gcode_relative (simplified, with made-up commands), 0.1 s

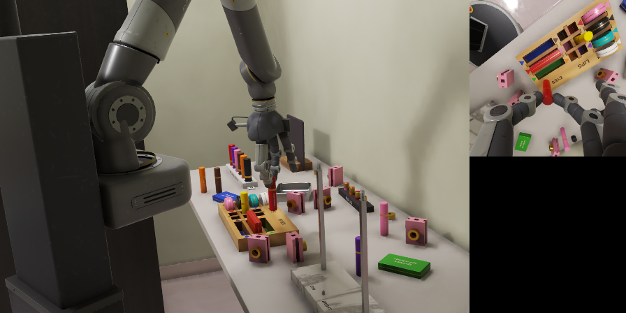R 521 67 177, 5 1 -100, 92 40 5, 15, tips 0 -20 175, 30 95 177, 0 18 177, -30 95 177. Base. Camera -485 -940 593, 64 73 -24, 73 -67 -8

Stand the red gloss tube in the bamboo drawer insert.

G91 G1 X0.1 Y22.9 Z5.0 A-0.1 B0.1 C3.0 S0.3
